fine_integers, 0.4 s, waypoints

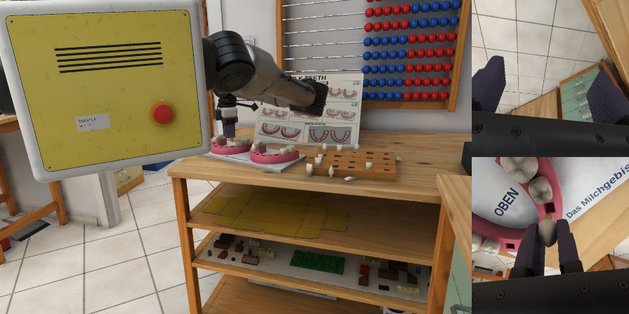R 486 -382 872, 0 1 -100, -99 14 0, 18. L 449 15 1140, 0 0 -100, 0 -100 0, 94. Base. Camera -672 18 1196, 89 -32 -32, -36 -93 -6
48562,-38209,87219,-20523,23702,62,1780,44874,1529,114039,31413,7,-5,9400,0,0,0

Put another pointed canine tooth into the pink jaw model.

48519,-38087,84619,-20709,23700,15,961,44857,1534,114033,31414,6,-7,9400,0,2,0
